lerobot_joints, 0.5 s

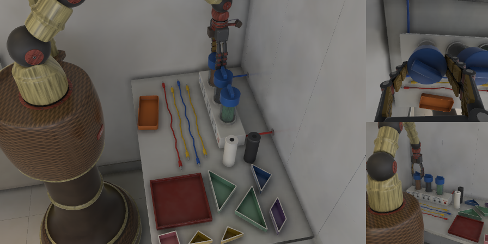R joints -40 46 20 67 -1 46 -167, 581 462 219, 0 -1 -100, 46 -89 1, 78. Torso joints 397. Camera 693 -829 1273, -13 65 -75, 98 20 0
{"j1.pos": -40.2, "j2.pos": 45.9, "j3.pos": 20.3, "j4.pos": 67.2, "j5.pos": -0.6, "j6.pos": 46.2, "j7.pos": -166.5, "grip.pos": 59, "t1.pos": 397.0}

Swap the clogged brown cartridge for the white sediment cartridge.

{"j1.pos": -40.2, "j2.pos": 45.6, "j3.pos": 20.6, "j4.pos": 67.5, "j5.pos": -0.7, "j6.pos": 45.5, "j7.pos": -166.3, "grip.pos": 67, "t1.pos": 397.0}
